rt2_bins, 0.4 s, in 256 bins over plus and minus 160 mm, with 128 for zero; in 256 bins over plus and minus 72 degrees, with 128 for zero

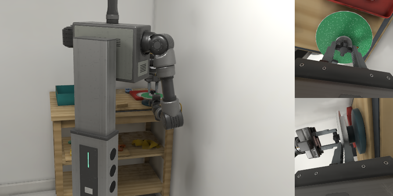R 520 -55 66, 87 50 0, 0 0 -100, 6. L 589 -14 99, 0 0 -100, 68 -73 0, 41. Base. Camera -1404 -827 651, 89 38 -27, 40 -91 4

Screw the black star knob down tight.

0 128 128 128 128 128 128 255 128 128 127 128 128 47 182 128 128 128
